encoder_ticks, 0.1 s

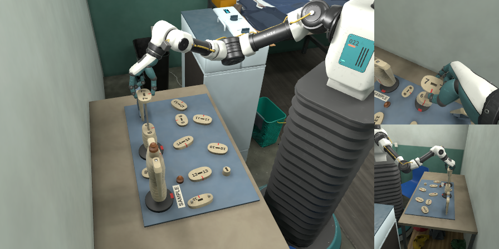R joints 32 48 88 44 -80 34, 551 -504 314, 16 30 -94, 87 -50 0, 28, tips 16 17 124, 15 76 125, 6 45 63, -10 43 56, -22 42 51. Torso joints 457. Base. Camera 1062 231 979, -52 -52 -68, -71 70 0
2410,2593,3054,2553,1142,2440,28,16,17,124,15,76,125,6,45,63,-10,43,56,-22,42,51,457,0,0,2048

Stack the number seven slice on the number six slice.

2401,2590,3055,2544,1150,2438,13,17,32,121,17,61,123,6,45,63,-10,44,55,-21,41,51,457,0,0,2048
